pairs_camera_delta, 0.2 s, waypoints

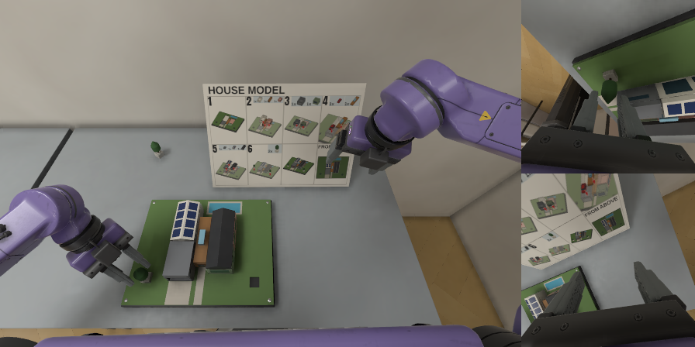R 190 -26 497, -5 32 95, 97 25 -3, 80. L -271 211 518, 39 72 58, 56 -68 48, 33. Base. Head -1 55. Camera 1435, 0 -57 -82

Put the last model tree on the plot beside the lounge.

R: position x=+0 y=+0 z=+0 | L: position x=-5 y=-37 z=-13 rotation rx=+1.5 ry=-3.6 rz=-1.7 grip=+10 | base forward=+0 left=+0 turn_left=+0.0
